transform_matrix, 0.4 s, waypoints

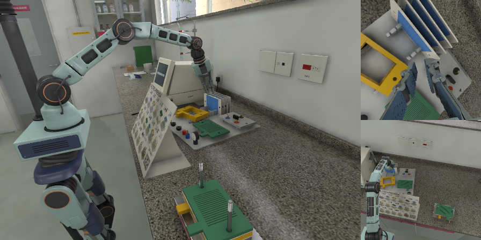R 765 145 178, 34 6 -94, 91 -26 31, 19. Base. Camera 268 -865 498, 27 87 -41, 95 -32 -7
matrix: 0.225 0.913 0.339 0.765 0.963 -0.261 0.065 0.145 0.148 0.312 -0.938 0.178; gripper: 0.019
base: 0.000 0.000 0.000

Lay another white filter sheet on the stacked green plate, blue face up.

matrix: -0.154 0.890 0.429 0.798 0.988 0.136 0.074 0.193 0.008 0.435 -0.900 0.149
